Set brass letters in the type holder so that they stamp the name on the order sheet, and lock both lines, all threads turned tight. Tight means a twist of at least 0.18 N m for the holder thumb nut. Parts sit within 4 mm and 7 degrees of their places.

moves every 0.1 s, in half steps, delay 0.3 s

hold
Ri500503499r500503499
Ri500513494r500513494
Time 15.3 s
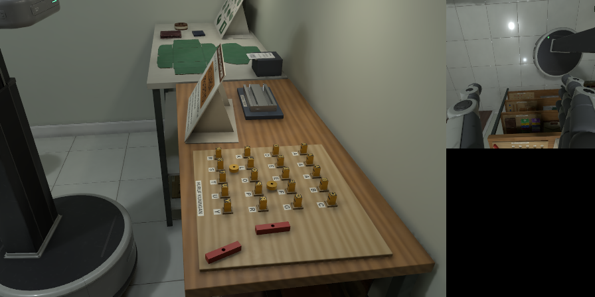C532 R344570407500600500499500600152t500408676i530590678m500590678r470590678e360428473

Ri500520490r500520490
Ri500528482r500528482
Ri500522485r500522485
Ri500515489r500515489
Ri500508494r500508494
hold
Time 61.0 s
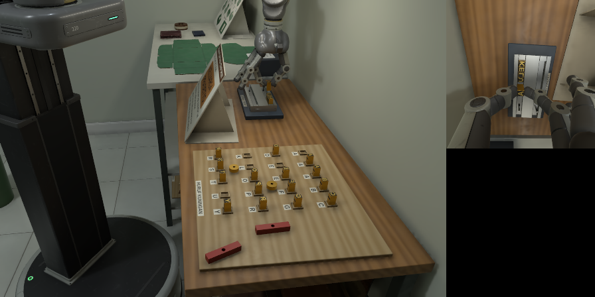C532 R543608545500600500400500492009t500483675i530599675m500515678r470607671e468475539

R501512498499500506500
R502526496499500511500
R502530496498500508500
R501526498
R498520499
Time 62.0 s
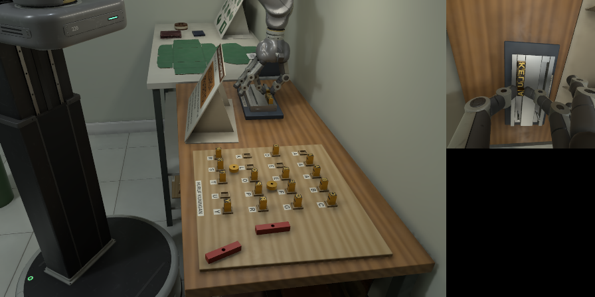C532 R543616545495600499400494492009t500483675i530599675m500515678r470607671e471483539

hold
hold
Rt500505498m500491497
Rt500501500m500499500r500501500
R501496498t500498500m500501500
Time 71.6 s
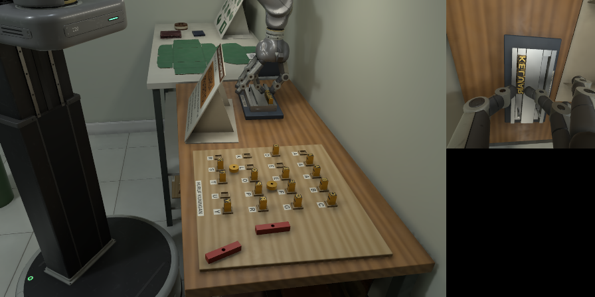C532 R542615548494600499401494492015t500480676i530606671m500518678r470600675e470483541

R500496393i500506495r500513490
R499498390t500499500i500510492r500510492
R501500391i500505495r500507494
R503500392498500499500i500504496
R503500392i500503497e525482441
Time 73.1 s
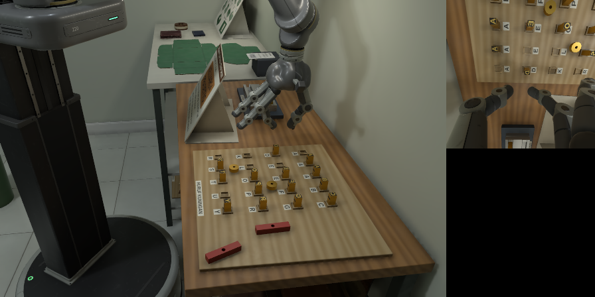C532 R543608466497600500400497491028t500473676i530618663m500524678r470625657e485468499

R502498394501500498500i500505496
R501500391
R501502391
R501504395499500497500i500505496
R501516409i500505496
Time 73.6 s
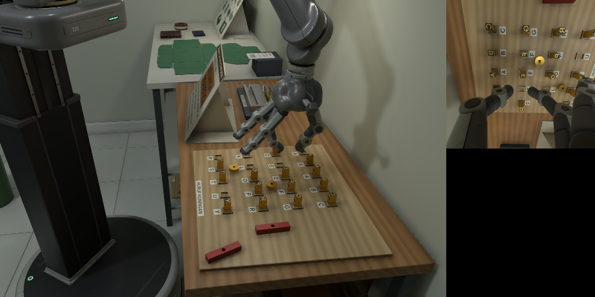C532 R544608436498600500400498491028t500473676i530616665m500524678r470625657e489471480

R500530424
R500534455
R500526482499500497500i500502498
R501512498
R499504502
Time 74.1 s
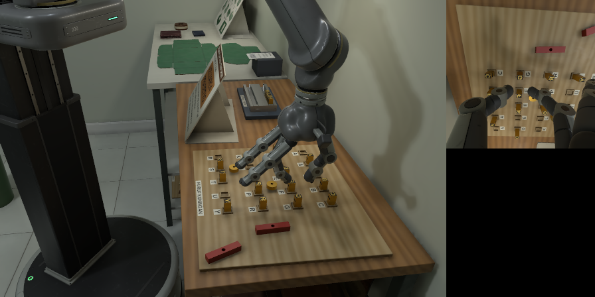C532 R544612410499600500400499491028t500473676i530623658m500524678r470625657e490480463

hold
R500500500
R500502500t500504500i500502498m500496500
R500512500t500505500m500495500
R500524500t500505500
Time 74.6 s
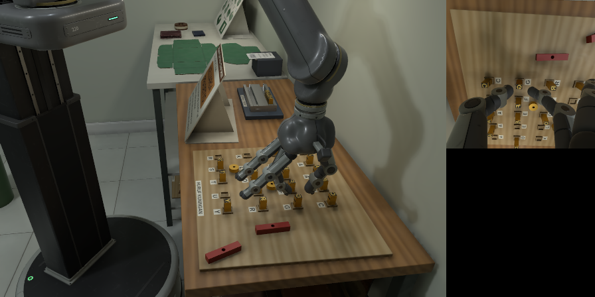C532 R544616407500600500400500491028t500473676i530623659m500524678r470625657e491483461

R500528500t500505500m500495500
R500524500t500505500m500495500
R497514501t500505500m500495500
R500506500t500505500m500495500
Rt500502499m500497499
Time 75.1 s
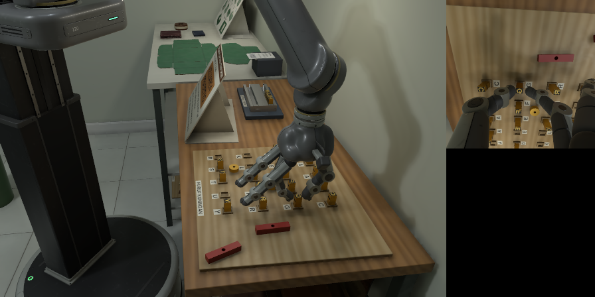C532 R544621407500600500400500491017t500479676i530622660m500519678r470625657e491486460

Rt500505498i500501499m500491496r500497503
Rt500509496i500496503m500484493r500493506
Rt500511495i500493506m500483492r500493506
R500488500t500512495i500492506m500483493r500492506
R499472502t500511496i500494504r500492506
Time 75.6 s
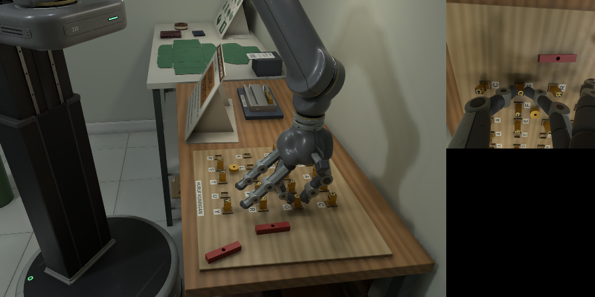C532 R544622407500600500400500491011t500482676i530621660m500516678r470624658e492487459

R499450511i500495503r500492506
R499436529i500494504r500492505
R500440558i500492505r500492505
R499458587r500493505
R498478602r500492505
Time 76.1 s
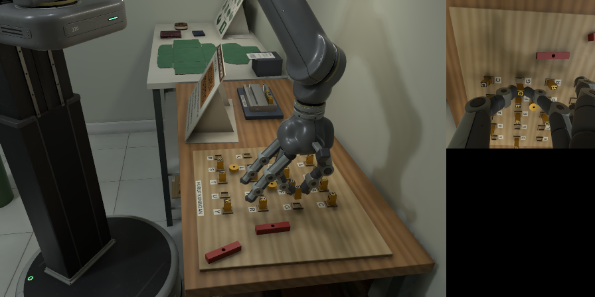C532 R544615409500600500400500491010t500482675i530610669m500515678r470612667e491483461

R498492606i500497501r500495503e491470563
R498500606i500498501r500501499
R499500605i500497501r500501499
R500500607i500496502r500499500
R499500609
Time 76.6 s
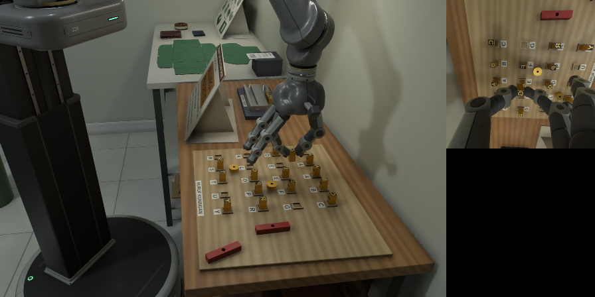C532 R544607434500600500400500491010t500482675i530601674m500515678r470601674e488470477

R498500606i500496501r500497502
R498500606r500496502
R498500606502502501500
R498500606i500499501r500499500
R496500606r500499500
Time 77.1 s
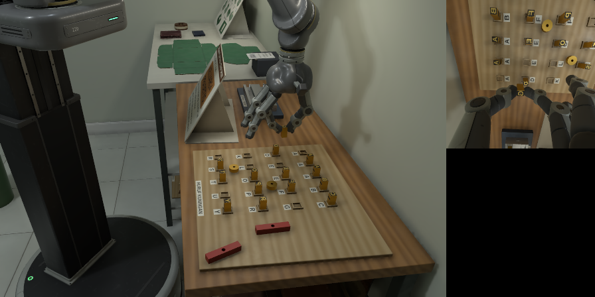C532 R543607464500600500400500491010t500482675i530596676m500515678r470600674e485466496

R496500606
R498500606i500499500r500498501
R500498607
R498498606
R498500606
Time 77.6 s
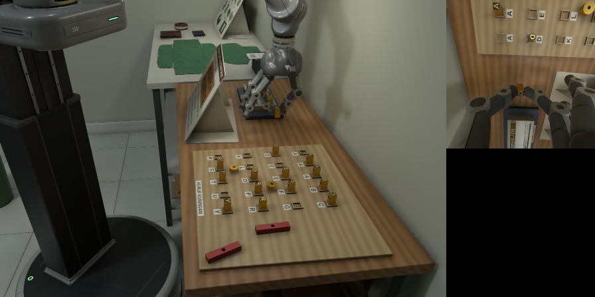C532 R543607493500600500400500492010t500482675i530595677m500515678r470597676e479466513

R498500606
R500500607
R498500606
R497500604
R497500595
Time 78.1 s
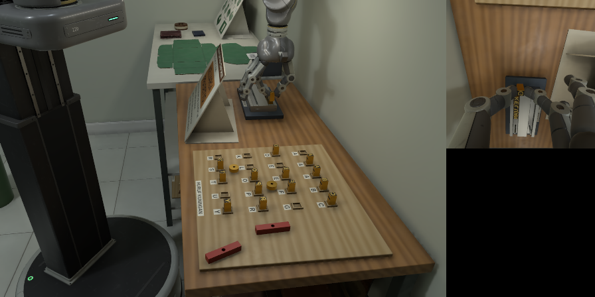C532 R542607523499600500400499492010t500482675i530594676m500515678r470596676e472469530

R499502582
R498504557
R499504533
R500502513
R501500503
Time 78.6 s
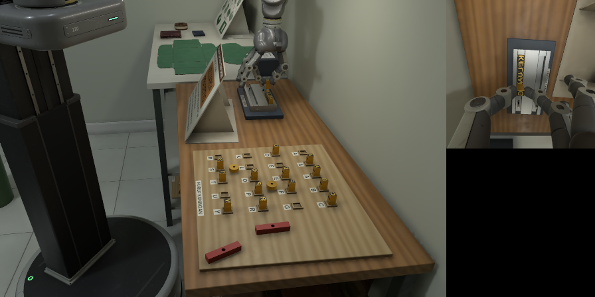C532 R542607549499600500400499492010t500482675i530594676m500515678r470596676e466476542

R501498498501502498500
hold
R500500500500500500500
R500500500
hold
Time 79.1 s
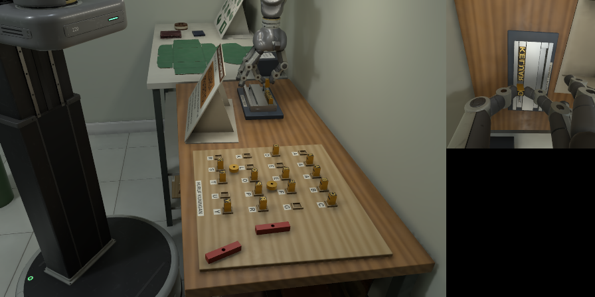C532 R542608552500600500400500493010t500482675i530594676m500515678r470596676e465477544

R500500500499500502500
R501512498498500508500
R501526498498500513500
R502532496
R501526498501500503500
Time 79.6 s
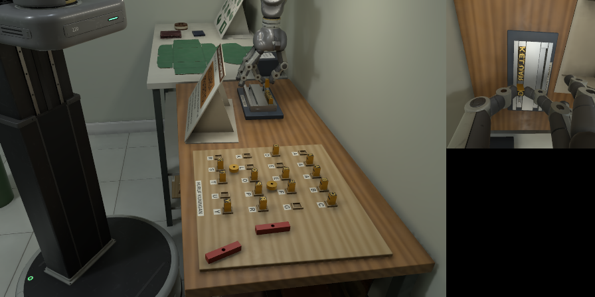C532 R542608552499600500400499492010t500482675i530594676m500515678r470596676e465478544

R498520499
R500516500
R499512497
R500506496
R499502497
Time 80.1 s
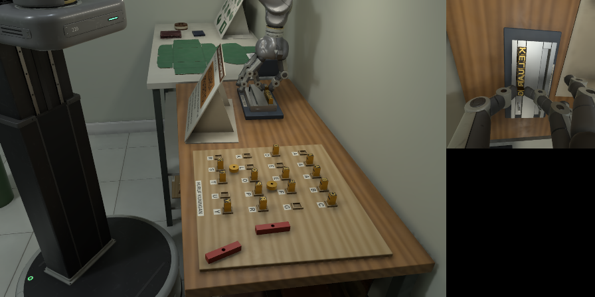C532 R542615551493600499401493492010t500482675i530594676m500515678r470596676e469486542

R500502500
R500502500
hold
hold
Rt500505498m500491497
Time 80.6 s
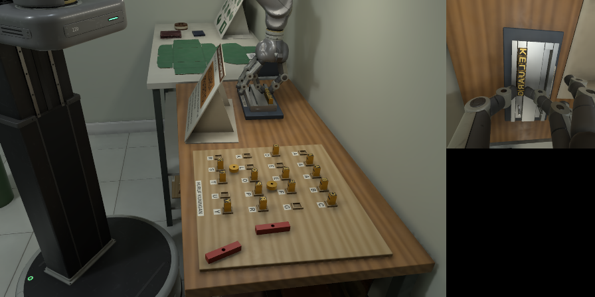C532 R542617551493600499401493492009t500483675i530594676m500515678r470596676e470487542

R500498500t500501500m500499500
R500496500t500498500m500501500
R500492500t500497500m500503500
R499474497t500496499m500503499
R501458489t500493500i500509496m500507500r500508496
R506462456i500519490r500517490
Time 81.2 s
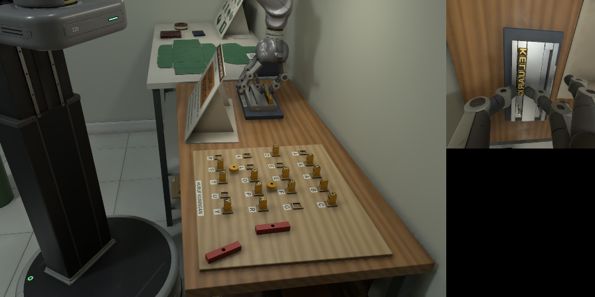C532 R542617551493600499401493492013t500481676i530594676m500517678r470596676e470487542

R514476420499500497500i500520489r500517490
R519488400i500518488r500516489
R519494395i500513490r500514489
R519498395i500510492r500511491
R520500394501500498500
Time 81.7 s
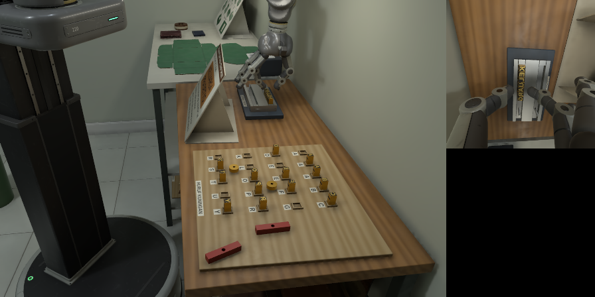C532 R544609539495600499400495492026t500474676i530612667m500524678r470611668e470479539

R518500393r500504497
R517500394i500501499
R518500397499498497500
R518500397
R519498395
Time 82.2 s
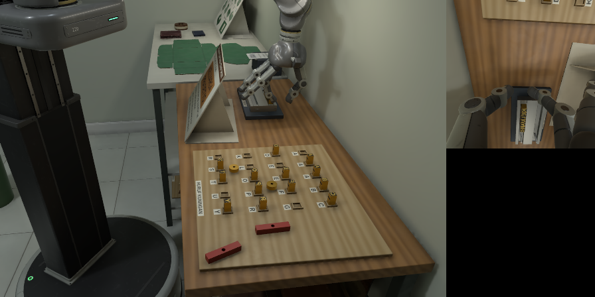C532 R549608510496600500400496492027t500474676i530624657m500524678r470624657e478475525

R520500394501500498500i500502498
R519500395
R517500394499500497500
R517502394
R517506399
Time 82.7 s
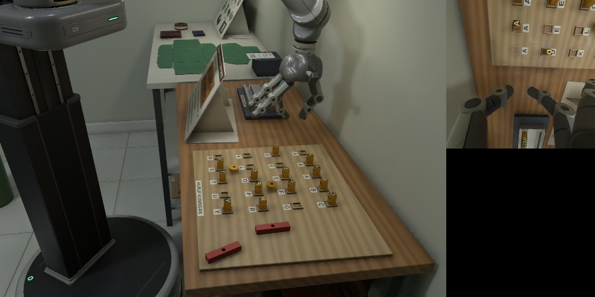C532 R555609481497600500400497491027t500474676i530623659m500524678r470625657e485475509

R515518411501500498500
R514528428
R505532458499500497500
R502526483
R501514498499500497500
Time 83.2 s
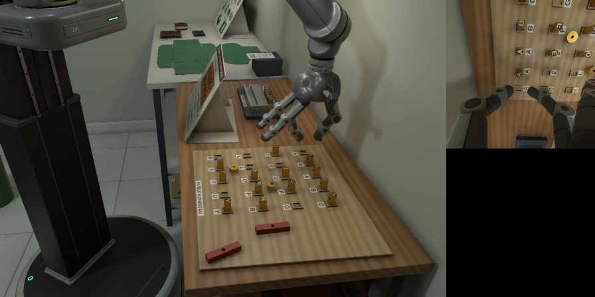C532 R559611454498600500400498491027t500474676i530623659m500524678r470625657e491480492

hold
hold
hold
R500512500t500505500i500502498m500495500
R500526500
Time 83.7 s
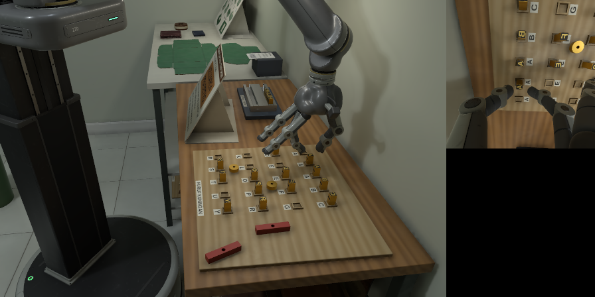C532 R560616450500600500400500491027t500474676i530623659m500524678r470625657e493485488

R500530500t500505500m500495500
R500522500t500505500m500495500
R498514499t500505500m500495500
R500508500t500505500m500495500
Rt500502500m500494500
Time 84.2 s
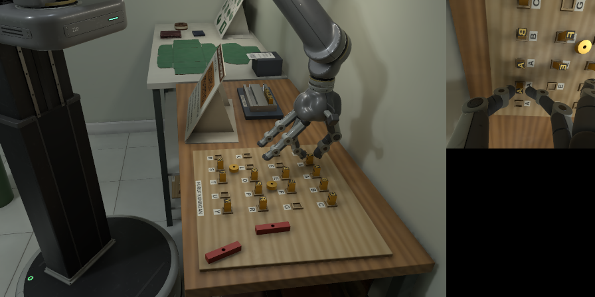C532 R560621450500600500400500491018t500478676i530622660m500519678r470625657e494488487

Rt500502499m500495498
Rt500506497i500499500m500489495r500495504
R498498499t500511495i500496504m500484492r500493506
R500488500t500512495i500492506m500483492r500493506
R499474502i500493505r500492506
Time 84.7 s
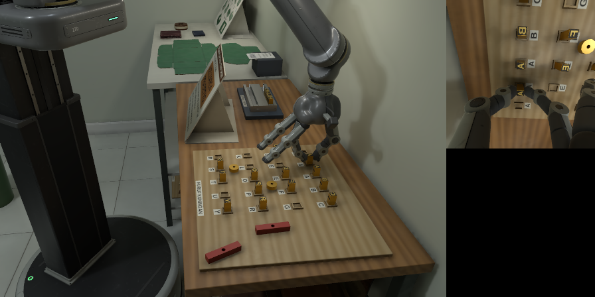C532 R560622450500600500400500491012t500481676i530622660m500515679r470625657e494490487

R497452510i500492506r500492506
R495436524i500492505r500492506
R493440555i500492505r500492505
R486458582i500496502r500492505
R482476598i500495503r500492505
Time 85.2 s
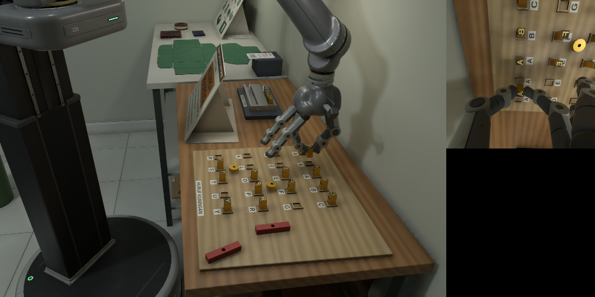C532 R560615452500600500400500491010t500482675i530612668m500515678r470613666e493485488

R482490603i500495503r500492505
R482500603
R482500603
R481500605
R482500603
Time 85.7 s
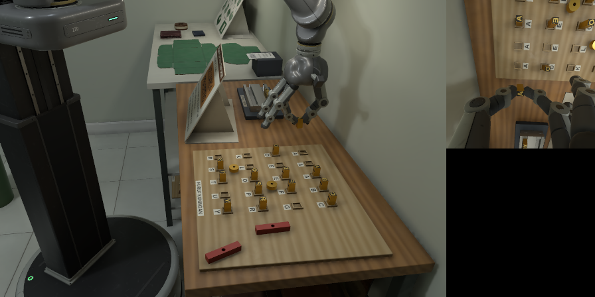C532 R556607476500600500400500491010t500482675i530602673m500515678r470602674e486474503

R482500603
R482500603502502501500
R482498603
R482498603
R482500603
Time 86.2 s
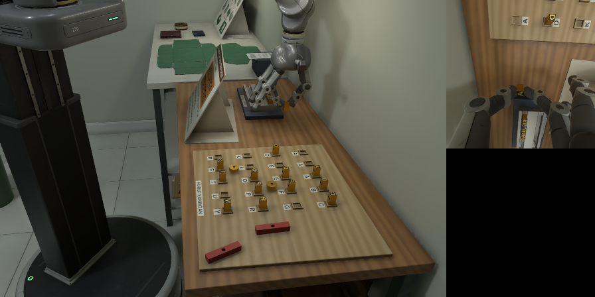C532 R551607505500600500400500491009t500482675i530601674m500515678r470599675e479472520

R480500602
R482500603
R483500601
R483502592
R486502578
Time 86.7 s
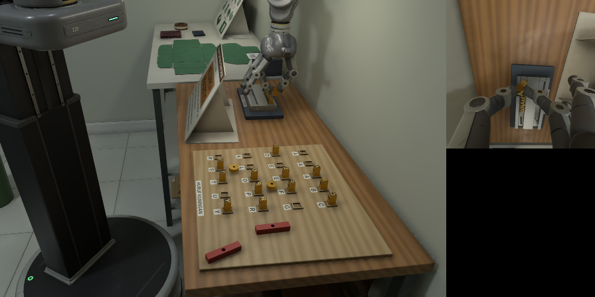C532 R546607533500600500400500492009t500482675i530601674m500515678r470599675e471474535

R489504553
R495504531
R497502514
hold
hold
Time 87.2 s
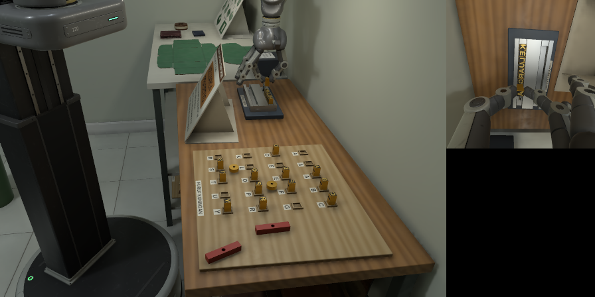C532 R542608554500600500400500492009t500482675i530601674m500515678r470599675e464478545

hold
R501514498500502504500
R502528496500502509500
R502532496499502506500
R499526497
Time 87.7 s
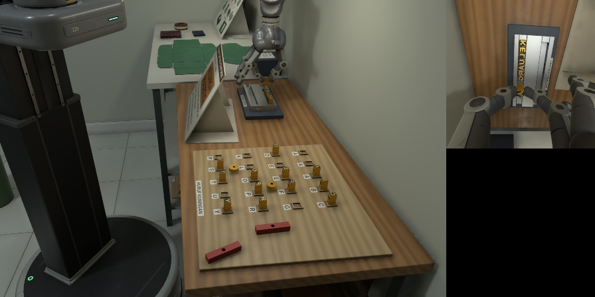C532 R542608555499600500400499492009t500482675i530601674m500515678r470599675e464479545

R498520499500500500500
R498516499
R502512496
R500506496
R499502497
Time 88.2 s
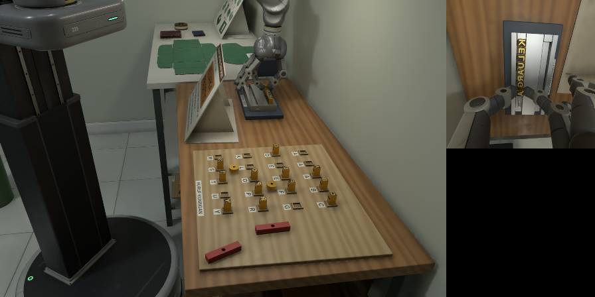C532 R542616555495600500400495493009t500482675i530601674m500515678r470599675e467486545

hold
hold
hold
Rt500506498m500491497
Rt500499500m500499500
R500496500t500498500m500501500
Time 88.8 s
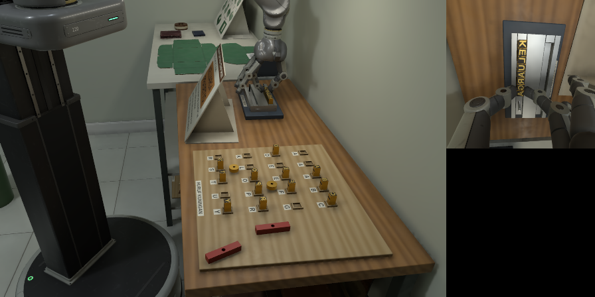C532 R542617554495600500400495493009t500482675i530601674m500515678r470599675e468487544

R501492498t500497500m500502500
R499474497t500497500m500504500
R503458490t500493500i500507496m500508500r500507496
R514460458t500494500i500514491r500514491
R526476421t500496500i500514491r500514491
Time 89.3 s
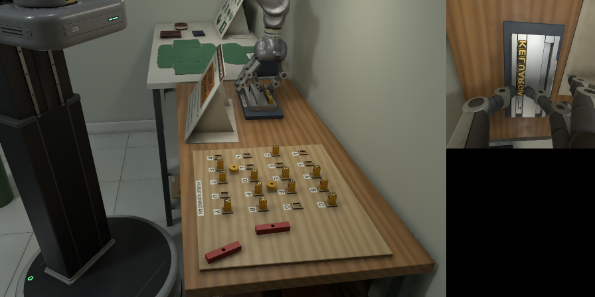C532 R542616554495600500400495493014t500479676i530601674m500517678r470599675e468487544

R534490401500500500500i500513491r500514490
R534496396i500511491r500513490
R525498396501498498500i500509492r500511491
R517498394
R505500393i500503497
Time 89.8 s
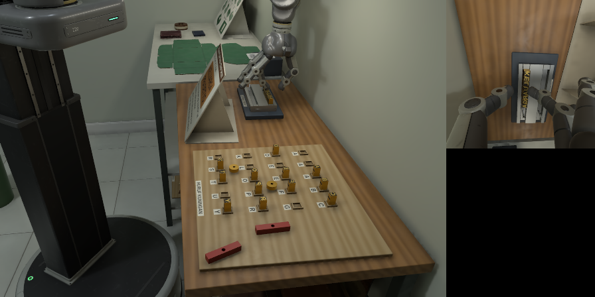C532 R548609536496600500400496493027t500474676i530617664m500524678r470615665e471480538

R496500393
R486500394498500499500i500506495r500501499
R480500394i500507494
R474498395499500497500i500507494
R469498397
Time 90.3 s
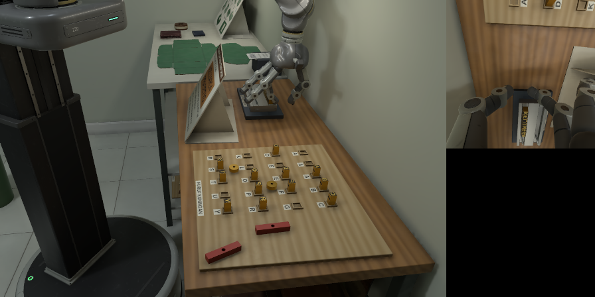C532 R550609507496600500400496492028t500474676i530617663m500524678r470624657e479476524

R466498398
R466500398
R468500399500498500500e512478432
R467500396
R467498396
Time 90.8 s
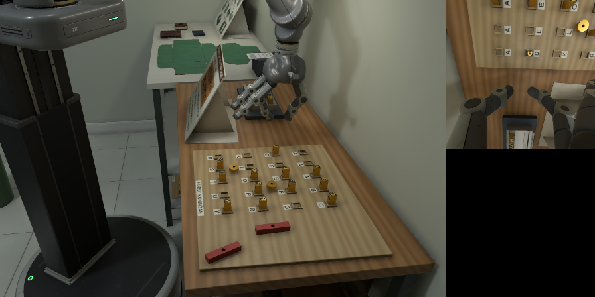C532 R542608478498600500400498492028t500474676i530625657m500524678r470625657e482468510

R466500398
R467500396
R469500397499500497500
R467500396
R467502401
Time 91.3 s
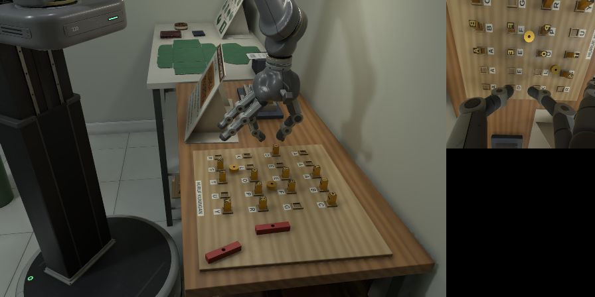C532 R533608450498600500400498491028t500474676i530625657m500524678r470625657e484464492

R472514412500500500500
R479526427
R485528454
R494524481
R497514496
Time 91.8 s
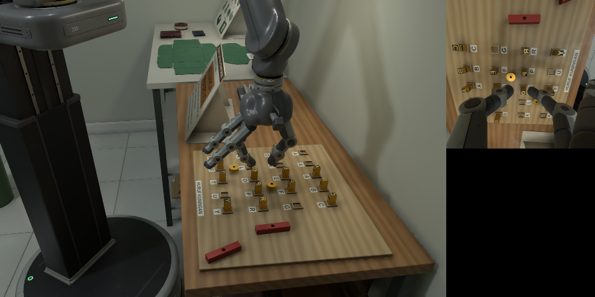C532 R525611424499600500400499491028t500474676i530625657m500524678r470625657e485464473

hold
hold
hold
R502514501t500504500m500495500
R502526501m500494500
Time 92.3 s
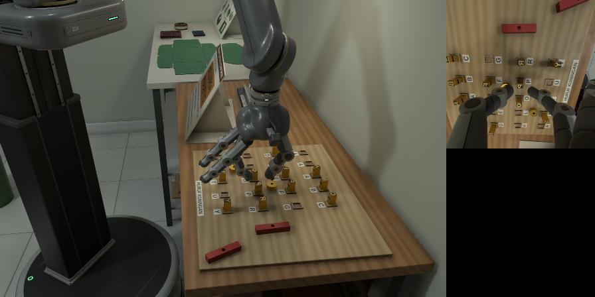C532 R523615419499600500400499491028t500474676i530625657m500524678r470625657e486468467

R500528500t500505500
R500522500t500504500m500494499
R498514499t500504500m500494499
R500508500t500504500m500495500
R500502500501500498500t500504500m500495500
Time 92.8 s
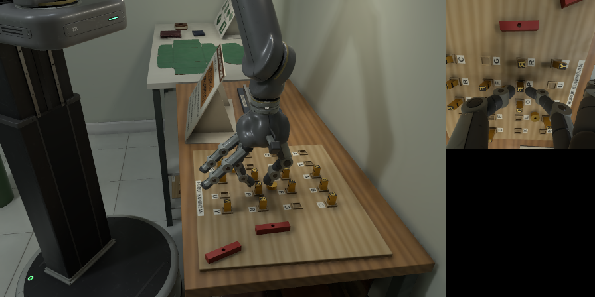C532 R523620419499600500400499491018t500478676i530625657m500519678r470625657e488471466

Rt500502500m500497499r500499501
R500500500t500505497i500497503m500490495r500495505
R500498500t500510496i500493506m500484492r500493506
R500488500t500510495i500491508m500483492r500493506
R502474501t500511496i500492507m500484493r500492506
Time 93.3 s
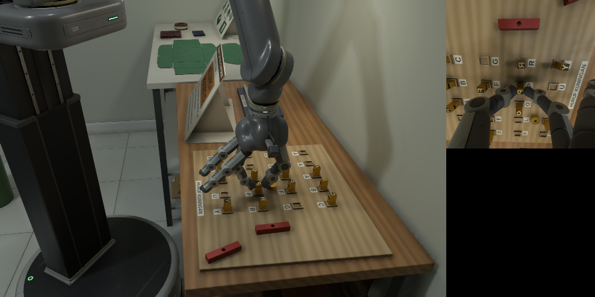C532 R523621419500600500400500491012t500480676i530625657m500515679r470624657e488472465

R504454511i500492506r500492506
R506438523i500492506r500492506
R514442552i500494504r500492505
R520458580i500495504r500492505
R526476596i500497502r500493504
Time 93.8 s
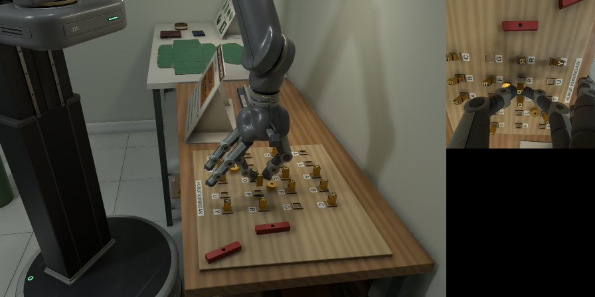C532 R524614421500600500400500491010t500481675i530613667m500514677r470613666e486468467

R528492601i500498501r500492504
R528500601
R527500598i500502499r500494503
R528500599r500494503
R528500601
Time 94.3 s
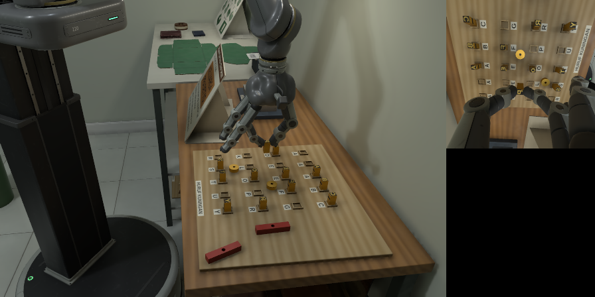C532 R530606444500600500400500491010t500481675i530605672m500514677r470602673e483460484

R528500601e490508560
R528500601500502500500e489510557
R525500602
R523500601
R516500602
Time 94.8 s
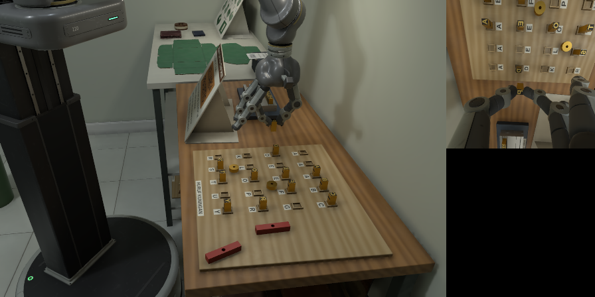C532 R538606472500600500400500491010t500481675i530606672m500514677r470595676e481462502

R509500603
R498498602
R486498603
R471500597
R461500592
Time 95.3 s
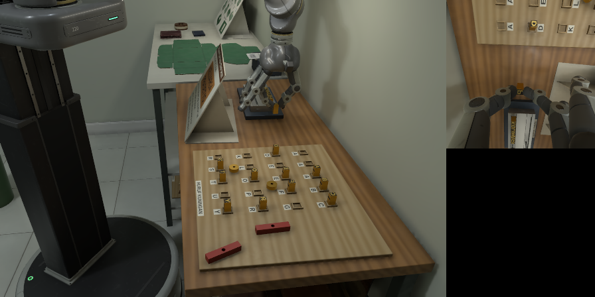C532 R542606500500600500400500492010t500481675i530606672m500514677r470595676e477466519

R459500582
R462502571
R473504549
R484504528
R493504510
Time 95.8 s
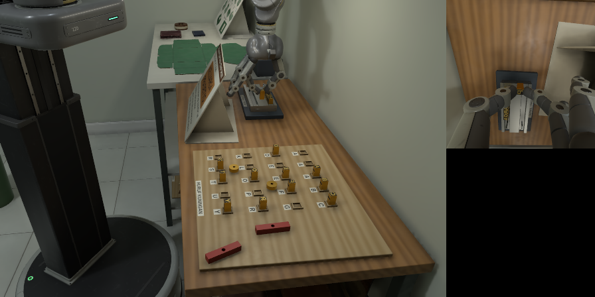C532 R534606526500600500400500492010t500481675i530606672m500514677r470595676e467465534

R499502502
hold
R500498500
hold
hold
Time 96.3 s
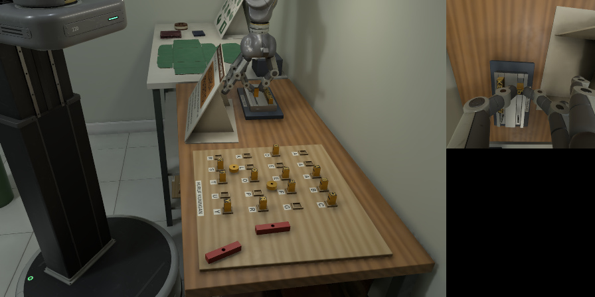C532 R531607531500600500400500492010t500481675i530606671m500514677r470595676e464466538

R498514499
R498528499501500498500
R498530499
R499524497
R499520497
R499518497
R499512497
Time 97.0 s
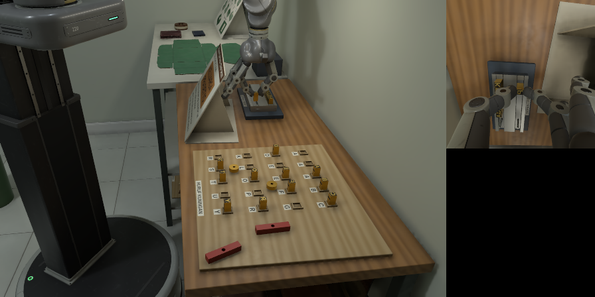C532 R530612531500600500400501492010t500481675i530606671m500514677r470595676e465468538

R499506497
R499502497
R499502497
hold
R500500500
